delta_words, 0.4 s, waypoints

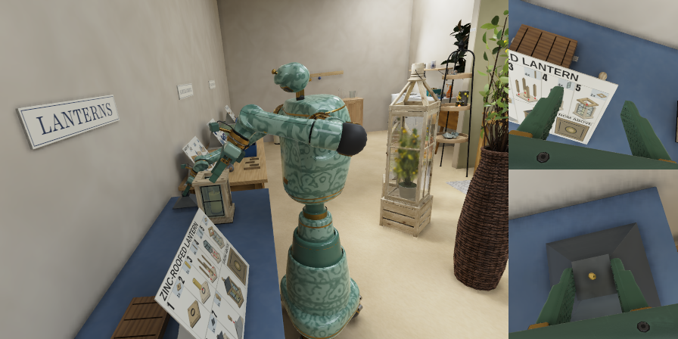R -471 614 1496, -59 81 -1, -2 0 100, 40. L -158 288 826, -64 77 -5, -7 1 100, 65. Base. Camera 689, -3 33 95, 99 10 0

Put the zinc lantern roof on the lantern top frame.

R up 31 near 1 ccw 1 close 10 L right 0 B500500500
